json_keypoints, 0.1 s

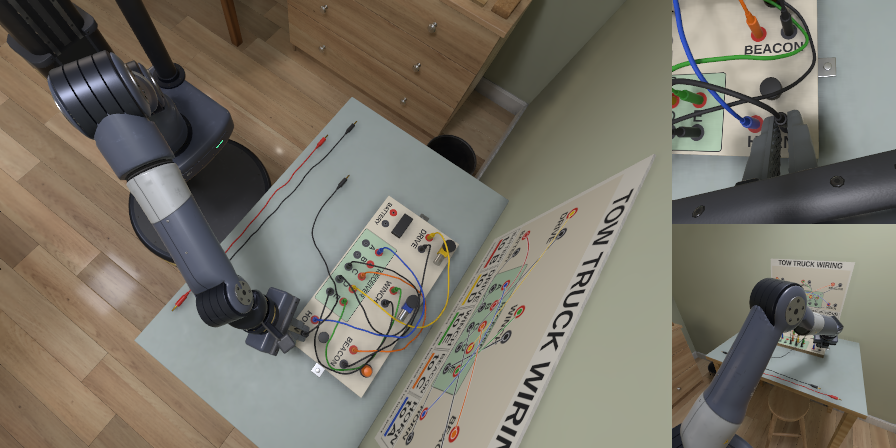R 685 -179 66, 54 14 -83, 26 -97 0, 10. Base. Camera 708 -176 831, -13 29 -95, 80 59 7
{"arm": {"points": [620.0, -196.1, 165.6, 681.1, -164.3, 66.1, 688.8, -193.2, 66.1]}, "base": [0.0, 0.0, 0.000]}

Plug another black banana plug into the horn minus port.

{"arm": {"points": [618.7, -195.4, 164.7, 681.0, -168.3, 65.3, 686.2, -187.9, 65.3]}}
